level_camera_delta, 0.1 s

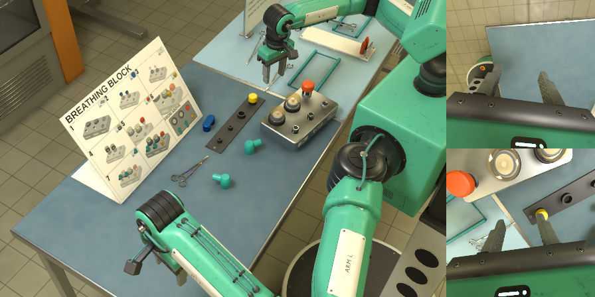R 160 1030 1233, 0 100 -1, -80 0 -60, 53. L -115 976 521, 1 100 0, -69 1 72, 62. Base. Camera 1158, 0 75 67, 100 0 0

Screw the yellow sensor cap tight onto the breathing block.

R454514502501471501500 L500500500 B500500500
